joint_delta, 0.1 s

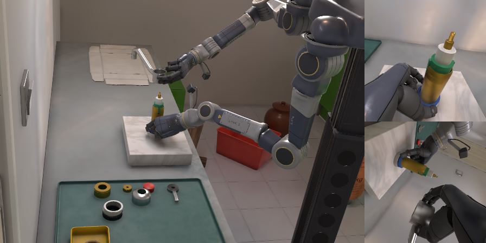R joints 67 82 -124 95 36 20 -44, 554 -193 219, 93 14 -33, -17 99 -4, 47, tips 14 16 124, 25 79 125, 7 78 126, -10 43 56, -22 42 50. L joints -42 7 12 82 -28 -37 92, 534 -31 77, 39 -61 -69, -85 -53 0, 33, tips 16 -13 125, 15 -77 125, 6 -44 64, -10 -42 58, -21 -41 52. Torso joints 693. Base. Camera 375 1434 884, 4 -89 -46, -99 -11 11

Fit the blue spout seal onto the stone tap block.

R501499501501499498497485t504550479i497473494m499476492r500500500l501500500 L500500500499501500501502t500502500i501499500m500500500r500500500l500500500 B500500500
